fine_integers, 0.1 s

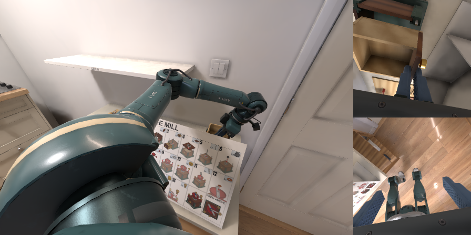R 391 -143 418, 0 0 -100, 0 -100 0, 110. L 463 336 163, -24 37 -90, -83 -56 0, 7. Base. Head 57 34. Camera 77 74 557, 45 69 -56, 84 -54 0
39102,-14273,41832,-31414,3,2,11000,46309,33588,16275,-25273,13447,5897,725,0,0,0,9984,5990

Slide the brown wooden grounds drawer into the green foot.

39132,-14281,41809,-31417,4,3,11000,46147,33479,15158,-25335,13330,5890,0,12,4,-2,9981,5990
